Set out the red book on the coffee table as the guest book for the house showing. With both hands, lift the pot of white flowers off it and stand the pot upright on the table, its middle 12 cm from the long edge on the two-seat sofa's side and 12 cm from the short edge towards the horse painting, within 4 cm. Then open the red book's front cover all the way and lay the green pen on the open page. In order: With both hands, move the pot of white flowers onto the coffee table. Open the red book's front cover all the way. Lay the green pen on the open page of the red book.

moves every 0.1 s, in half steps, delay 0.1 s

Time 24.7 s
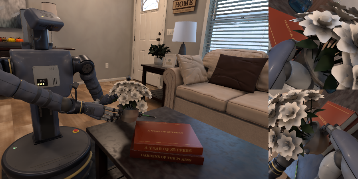C516 R470579453556517581580513442096t515464606i521631607m504631608r487631604l469624585e378530381 L494582452461519410408491538096t514507624i521390622m503390624r487394622l472397603e440611552

R420510546e485502489 L413510533
R424518542e474538480 L419518530
R443538533e470574476 L437536522
R465554524e467594481 L458552514e445478528
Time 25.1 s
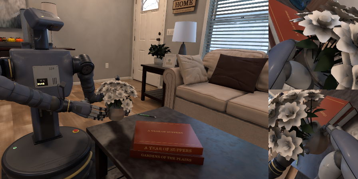C516 R454582460556517581580513442096t515464606i521630606m504631608r487631604l469624585e374532378 L478585460461519410408491538096t514507624i521390622m504390624r487394622l472397603e420609560

R481564517i503495504e472594490 L476562506e471476534
R489566512 L484566501e483484523
R492560510i503494504 L487560498e492484518
R495556510 L490554498e500484521
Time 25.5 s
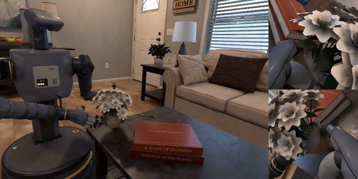C516 R450595462556517581581513442096t515464606i522631606m504631608r487631604l469624585e369552376 L474598461460519410408491539096t514507624i521390622m504390624r487394622l472397603e411604565

R500544508m500499500 L493544498e502490514
R501532507 L494532497e500498503
R501518507i502493505 L494516497
L494506497t500470503
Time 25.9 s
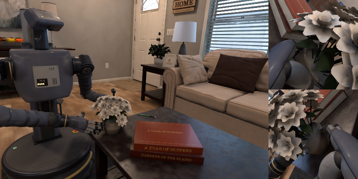C516 R449603462556517581581513442096t515464606i522630606m504630608r487631604l469624585e367560377 L473606462460519410408491539096t514507624i521390622m504390624r487394622l472397603e410602567

hold
hold
R482498492i500494505 Lt500485502i500510503m500507501r500504501
R463494474 Lt501500500i499500500m499500500r499500500
R450492456 L496502496t500501500i500498499m500498499r500498499l500498499
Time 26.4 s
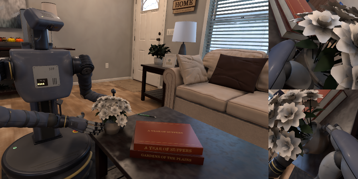C516 R448603462555517582581513443096t515464606i523628609m504630608r487631604l469624585e366560376 L473606462460519410408491539096t514508624i521390622m504391624r487394622l472397603e410603567

R445490448i499503497 Lt501501500i500497498m500497498r500496498l500497498
R443484443i499505496 Lt500502500i500496498m500496498r500496498l500496497
R449476441e395474474 Lt501507496i500492494m500493495r500492495l500494495
R469460436e400464479 Lt501518489i500486489m500486489r501488492l498485487
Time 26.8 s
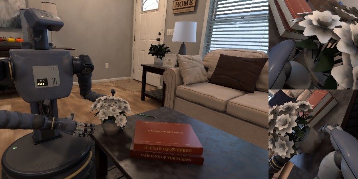C516 R436601451554517582582513444096t515464606i522627609m504630608r487631604l469624584e349556370 L473606461460519410408492539096t514511623i521387620m504387622r487390620l472395602e410603567

R488448436e423450486 L501502504t501526481i500489491m500489491r501486490
R497448446e447446492 L510500520t500521482i500492494m500493494
R498464462e461462495 L518498538t500506493i500496497r500494495l499495495
R500482479e479476498 L523494552t500498502
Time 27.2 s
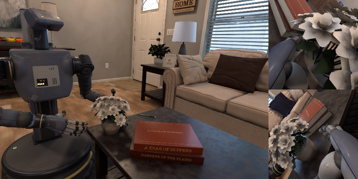C516 R432591438554517583582513444096t515464606i521629608m504630608r487631604l469624584e332548367 L473606463460519410408491539096t515536607i521373609m504374612r488375610l471383592e410602567

L525494561l499496496
R501500499 L528494564t500497503l499496496
L529494562i500503502
L528494561
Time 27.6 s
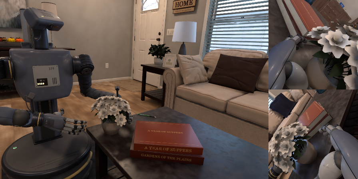C516 R432588436554517583582513444096t515464606i521629608m504630608r487631604l469624584e330546366 L479604475460519410408491539096t515534609i521371608m504374611r488373608l470379588e409598571

L527494559
L522496551
L515496538
L509500522
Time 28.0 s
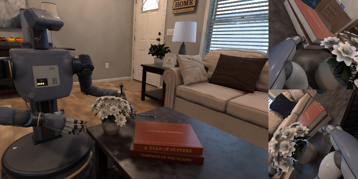C516 R432588436554517583582513444096t515464606i521629608m504630608r487631604l469624584e330546366 L484602487460519410408491539096t515533610i521374610m504374611r488373608l470378587e409596574

hold
hold
hold
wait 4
L509482495503502492500t500493505i500507506m500507506r500508507l502508508
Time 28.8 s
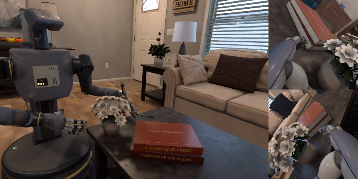C516 R432588436554517583582513444096t515464606i521629608m504630608r487631604l469624584e330546366 L485602490460519410408491539096t515533610i521374610m504374611r488373608l470378587e409595574

L516460491505504482500t500489508i500511509m500511509r500512509l502511510
L525440486507506475500t500490507i500511508m500511508r500513509l501511510
L533432483509506471500t500494504i500512508m500512508r500513508l500511508
L539430481509506468500t500496502i500512507m500512506r500512505l500510507
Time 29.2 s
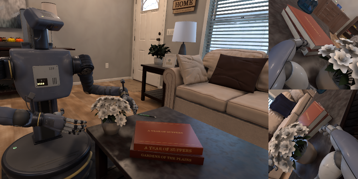C516 R432588436554517583582513444096t515464606i521629608m504630608r487631604l469624584e330546366 L489593488460528413409502542096t515522617i521385619m504385620r488386617l472389598e418594577

L542436481509508465500t500497502i500513506m500512504r500512503l501510506
L545442481509508465500t500495503i500514503m500512501r500511501l501508504
L549448480510508467500t500492504i500511501m500512500r500513500l500507503
L551456478510506467500t500490504i500510499m500513500r500512500l500507503e586476503
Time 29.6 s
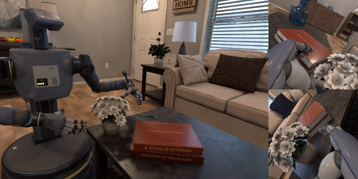C516 R432588436554517583582513444096t515464606i521629608m504630608r487631604l469624584e330546366 L499580484464544418415521548096t515517621i521403626m504401625r488402622l473402606e436591578

L551462478509506465500t500488503i500510500m500513501r500512500l500502501e579476498
L551470478509508465500t500490501i500512500m500512500r500512500l500507502
L551476478509508465500t500490500i500512500m500512500r500512500l500515502
L549484477509506465500t500488500i500510500m500505500r500505500l500511501
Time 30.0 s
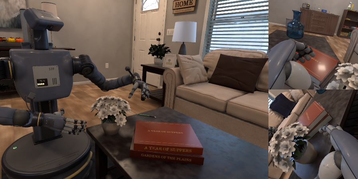C516 R432588436554517583582513444096t515464606i521629608m504630608r487631604l469624584e330546366 L509573480472557423424536554074t515504624i521415626m504416625r488416622l472408608e448588577

L549490477509506465500t500488500i501505500m500505500r500504500l500506500
L548496478510508467500t500488500i501503500l500503500
L546504477510508467500t500489500i500501500
L544512477510506464500t500494500i500505500m500503500
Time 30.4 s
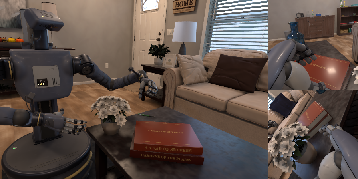C516 R432588436554517583582513444096t515464606i521629608m504630608r487631604l469624584e330546366 L520570476483568429438549562051t515490624i521424626m504424625r488423622l472420609e460585573

L541518477510506464500t500498500i499500500m500501500e536482486
L537526478509506465500t500494499i500502499m500502499
L534532478509508465500t500498500i500498500m500499500
L530540476510508467500
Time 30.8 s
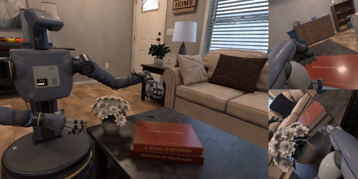C516 R432588436554517583582513444096t515464606i521629608m504630608r487631604l469624584e330546366 L529574471498576435456558569041t515482624i521426625m504426625r488424622l472422609e467582570

L525546477510506467500
L520560477509506471500
L515570475507504478500
L510564478502502487500e499516484
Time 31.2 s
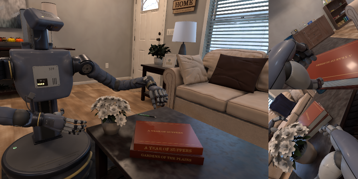C516 R432588436554517583582513444096t515464606i521629608m504630608r487631604l469624584e330546366 L535584466513579440475561575042t515482624i521425625m504425625r488424622l472422609e470585565

L505550485
L502530493
hold
hold
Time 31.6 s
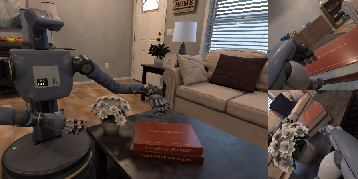C516 R432588436554517583582513444096t515464606i521629608m504630608r487631604l469624584e330546366 L537594463517579441479562576042t515482624i521425625m504425625r488424622l472422609e469589562

hold
hold
L505518485
L510532469
L510532461
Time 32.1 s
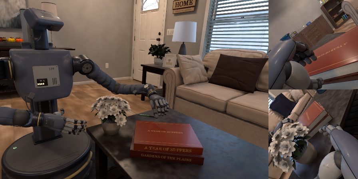C516 R432588436554517583582513444096t515464606i521629608m504630608r487631604l469624584e330546366 L538596460517579441479562576042t515482624i521425625m504425625r488424622l472422609e471590560

L507522464500498500500
L502512469
L498504474
L499490484
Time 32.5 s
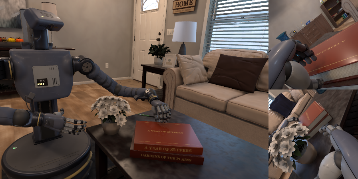C516 R432588436554517583582513444096t515464606i521629608m504630608r487631604l469624584e330546366 L539600454517579441478561576042t515482624i521425625m504425625r488424622l472422609e473591556

L499480493
L499474493
L499468490t501495500
L498466486
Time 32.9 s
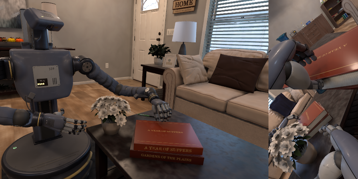C516 R432588436554517583582513444096t515464606i521629608m504630608r487631604l469624584e330546366 L539597452517579441478561576047t514486625i521425625m504425625r488424622l472422609e475589556

L498468486t502493500
L499480490
Lt501497499
Lt501499499
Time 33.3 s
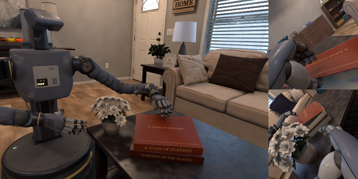C516 R432588436554517583582513444096t515464606i521629608m504630608r487631604l469624584e330546366 L539590449517579441478561576040t515480625i521425625m504425625r488424622l472422609e478585556

hold
L500502500t500501500
L500498497510500499500
L500492492520500498500t500501500e535444509
L496484487527502497500e548424505
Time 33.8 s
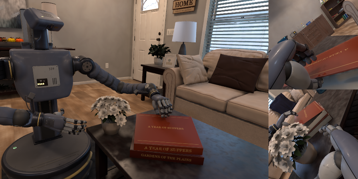C516 R432588436554517583582513444096t515464606i521629608m504630608r487631604l469624584e330546366 L539590449517580443478560577040t516480624i521425625m504425625r488424622l472422609e479584556

L497480484531502496500t500501500
L497472481534502493500
L494460476533500492500t500500501
L483440467530502489500
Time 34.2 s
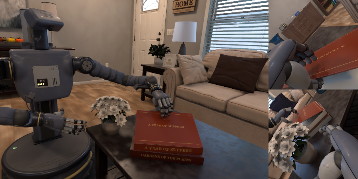C516 R432588436554517583582513444096t515464606i521629608m504630608r487631604l469624584e330546366 L538586446519590462481542589042t515482624i521425625m504425625r488424622l472422609e489568555

L470424455527506489500
L455422444528506486500t500499500
L447428435529504484500
L444436426531504483500
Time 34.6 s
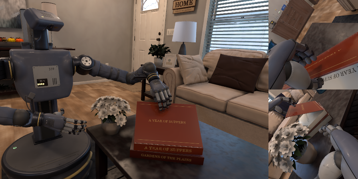C516 R432588436554517583582513444096t515464606i521629608m504630608r487631604l469624584e330546366 L533571438526595482486523596042t515482625i521425625m504425625r488424622l472422609e497564540

L443444422529504482500
L444456421531504480500
L446466419532504482500
L449476417533506483500
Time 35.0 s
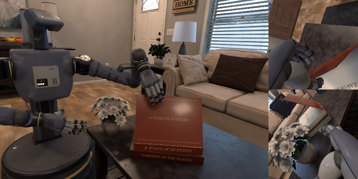C516 R432588436554517583582513444096t515464606i521629608m504630608r487631604l469624584e330546366 L521559422538592502490502599042t515482625i521425625m504425625r488424622l472422609e502560511

L452484417532508482500
L459494421529508479500
L468502426528510477500
L479508432525512474500
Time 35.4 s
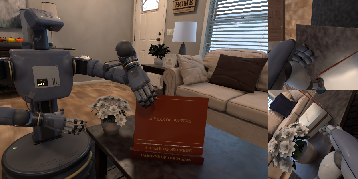C516 R432588436554517583582513444096t515464606i521629608m504630608r487631604l469624584e330546366 L512555406551583522493479598042t515481625i521425625m504425625r488424622l472422609e498551485

L487512438523512474500
L490518441521514476500
L490522444521518476500
L490524447522520477500
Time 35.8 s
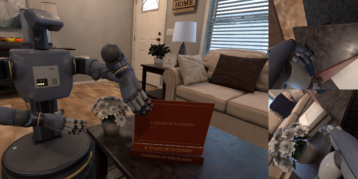C516 R432588436554517583582513444096t515464606i521629608m504630608r487631604l469624584e330546366 L509556392567568531496462592042t515481625i521425625m504425625r488424622l472422609e491546470

L490528450522520477500
L491530451522522480500
L491534454524524481500
L494536457523524484500
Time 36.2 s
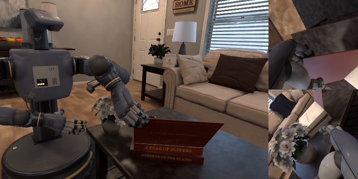C516 R432588436554517583582513444096t515464606i521629608m504630608r487631604l469624584e330546366 L508562380582548530503445583042t515481625i521425625m504425625r488424622l472422609e482544458

L493540460523524487500
L496542466525526488500
L499544469526526490500
L499546472525526491500
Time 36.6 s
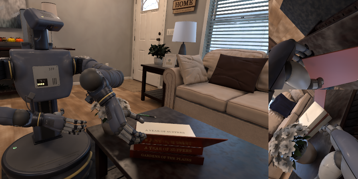C516 R432588436554517583582513444096t515464606i521629608m504630608r487631604l469624584e330546366 L507568372590536523509431572042t515481625i521425625m504425625r488424622l472422609e477545454

L497546473524526494500
L500544476526526496500
L501544480526526496500
L501544483526524498500
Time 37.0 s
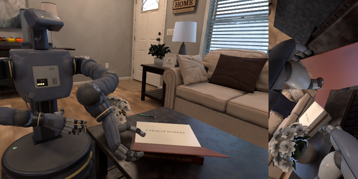C516 R432588436554517583582513444096t515464606i521629608m504630608r487631604l469624584e330546366 L507577366595528512518418555042t515481625i521425625m504425625r488424622l472422609e471547449

L501542486524522500500
L501536486521522500500
L501532489520520501500
L500528492518516502500
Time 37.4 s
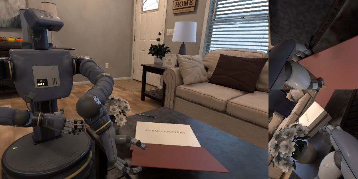C516 R432588436554517583582513444096t515464606i521629608m504630608r487631604l469624584e330546366 L508586362596526500525410535042t515481625i521425625m504425625r488424622l472422609e465549446

L500524494515512502500
L500520497511510503500
L500518497510508502500
L502518496510508502500
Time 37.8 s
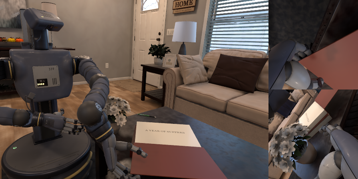C516 R432588436554517583582513444096t515464606i521629608m504630608r487631604l469624584e330546366 L508591361596528494529407522042t515481625i521425625m504425625r488424622l472422609e460550443

L499518496510508502500
L492516497508508500500
L480512499507506502500
L459508502504504502500
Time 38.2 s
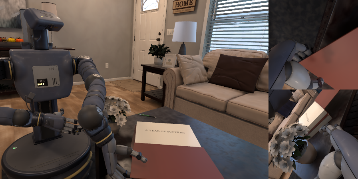C516 R432588436554517583582513444096t515464606i521629608m504630608r487631604l469624584e330546366 L507594360595530490531406513042t515481625i521425625m504425625r488424622l472422609e456551441

L442502504
L435488505
L439468504e513474502
L457442504e511452498
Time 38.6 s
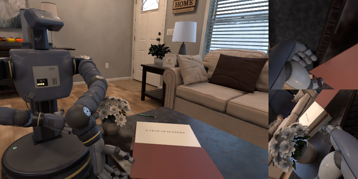C516 R432588436554517583582513444096t515464606i521629608m504630608r487631604l469624584e330546366 L496594360595531489532406511042t515481625i521425625m504425625r488424622l472422609e459552443

L479424503e507446496
L490428501
L494446500
L497472500
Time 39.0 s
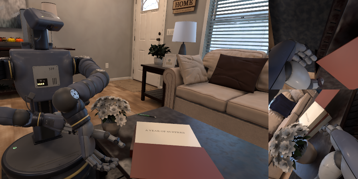C516 R432588436554517583582513444096t515464606i521629608m504630608r487631604l469624584e330546366 L490580361595531489532406511042t515481625i521425625m504425625r488424622l472422609e461544443

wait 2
L500502500
hold
Lt500504500i500495501m500504498r500501500
Lt500513501i498485501m501517488r500514494l501506500
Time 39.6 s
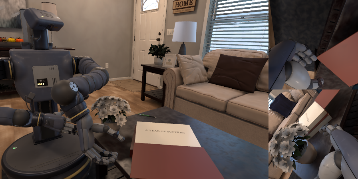C516 R432588436554517583582513444096t515464606i521629608m504630608r487631604l469624584e330546366 L489576361595531489532406511042t515481625i521425625m504425625r488424622l472422609e461542442

Lt500523500i496478500m502530468r501532475l504525491
Lt500524498i495479498m502524459r502533456l507539470
Lt500518497i496485497m502512469r501517459l504529455
Lt500509498m501502483r501503476l501510465
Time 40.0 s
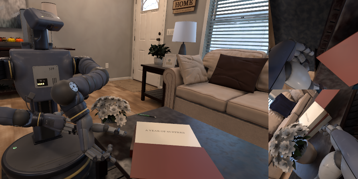C516 R432588436554517583582513444096t515464606i521629608m504630608r487631604l469624584e330546366 L489576361595531489532406511060t515503625i517402626m505454592r489457594l477451597e461542442

Lm500500492r500500489l500500485
Lr500500494l501500495
Lt500498501i500501500l501500497
L511492506497496503500t500486502i500509502
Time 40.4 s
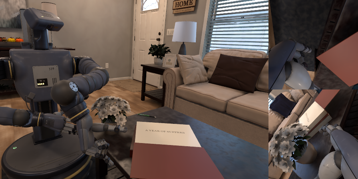C516 R432588436554517583582513444096t515464606i521629608m504630608r487631604l469624584e330546366 L489576361595531489532406511072t515512623i515395624m506456575r490460568l478462562e461542442

Re500492500 L530478516492492510500t500484500i500512501e530470516
L548466532487488515500t500488500i500515496e558464531
L561458550485482519500i500512492
L565460566483480520500i501513483
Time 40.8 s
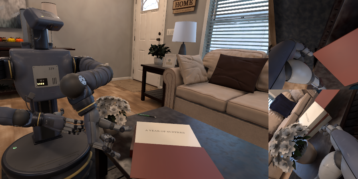C516 R432588436554517583582513444096t515464606i521629608m504630608r487631604l469624584e330546366 L495572364593536492536409518050t514497626i515409624m506456574r490460566l479461560e467538446

L563464575482480522500t500500497i501511487
L555474585483482520500t501494493i501510492
L549480593485482519500t501489484i501508498
L543488596485482519500t501490485
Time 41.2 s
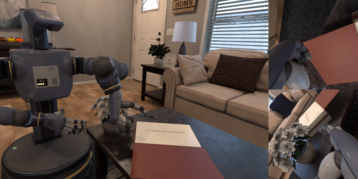C516 R432588436554517583582513444096t515464606i521629608m504630608r487631604l469624584e330546366 L507564380587549499546418535038t516493622i516425608m506456574r490460566l479461560e485537461

L540492598485484519500t500492489e560506594
L536496599486484518500t500491496e554504602
L533502602486484518500t499499499i500503499l500500499e544508603
L529506601488484516500t500496499i501508497m500500498r500500498l500500498e535516604
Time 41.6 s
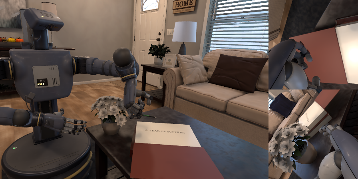C516 R432588436554517583582513444096t515464606i521629608m504630608r487631604l469624584e330546366 L515562401580560503551430550022t516480607i517431607m506456574r490460566l479461560e498540483

L528510602488484516500t501498500i500499501m500501500r501500500l500500499
L523512603488484516500t501497500m500500501r500500501
L523516603488486516500r500500501l500500501
L520518603488486516500t500499500i500499500
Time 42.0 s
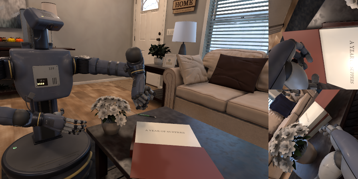C516 R432588436554517583582513444096t515464606i521629608m504630608r487631604l469624584e330546366 L521564423572569505552442562017t517477606i517432608m506457574r490460566l479461559e504544506

L519520604488486516500
L518522603488486516500
L516524601488486516500
L515526603488486516500
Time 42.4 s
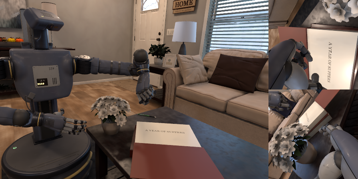C516 R432588436554517583582513444096t515464606i521629608m504630608r487631604l469624584e330546366 L524568445563578504552454572017t517475606i517431608m506456574r490460566l478461560e503545532

L512530603488486516500
L511534601488486516500
L511536598488486516500
L509540600486484518500
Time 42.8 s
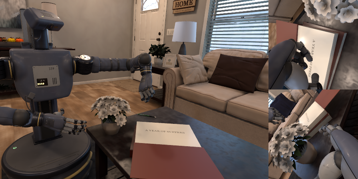C516 R432588436554517583582513444096t515464606i521629608m504630608r487631604l469624584e330546366 L526574467553585502548467581017t517475606i517431608m506456574r490460566l478461560e494539558

L508544598486484518500
L505548595485484519500e433460566
L503554592485484519500
L500560589485484519500
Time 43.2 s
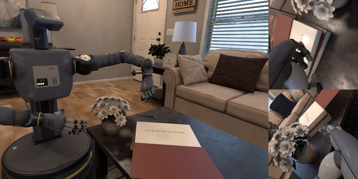C516 R432588436554517583582513444096t515464606i521629608m504630608r487631604l469624584e330546366 L527583488542591499542482589017t517475606i517431608m506456574r490460566l478461560e479529575

L499566585485482519500
L496574573487486515500e465508527
L493578561491490511500e473516521
L489570542
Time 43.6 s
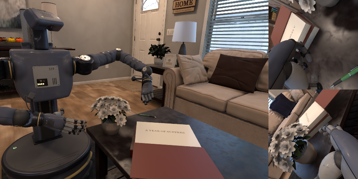C516 R432588436554517583582513444096t515464606i521629608m504630608r487631604l469624584e330546366 L526599507529595492532498595017t517475606i517431608m506456574r490460566l478461560e468528584

L490556528
L492538515500500500500
L497518506
hold
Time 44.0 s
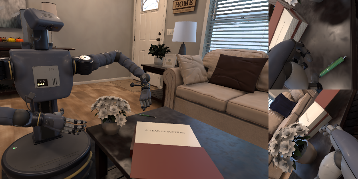C516 R432588436554517583582513444096t515464606i521629608m504630608r487631604l469624584e330546366 L524608512528596491530500595017t517475606i517431608m506456574r490460566l478461560e467529584

hold
L501504499
L507520499500502500500
L516538499
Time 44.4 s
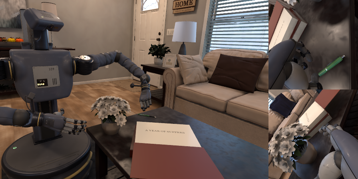C516 R432588436554517583582513444096t515464606i521629608m504630608r487631604l469624584e330546366 L525609512528596491531500595017t517475606i517431608m506456574r490460566l478461560e468530584

L516548499500502500500
L507548499
L501538499
L501528501
